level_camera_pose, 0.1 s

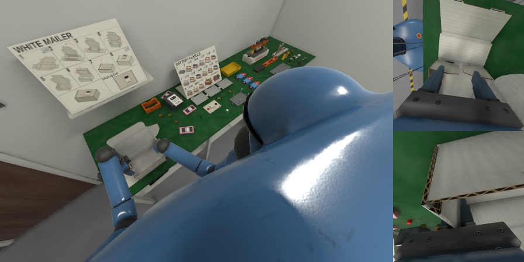R -252 825 378, -34 84 41, -77 0 -64, 14. L -398 772 204, 0 100 0, -65 1 76, 66. Base. Camera 853, 0 86 51, 100 0 0
R437706344466584541423500436014 L401693301500600500435501576066 B500500500

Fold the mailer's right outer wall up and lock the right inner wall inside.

R438711345466585541424500435009 L401694301501600499435501576066
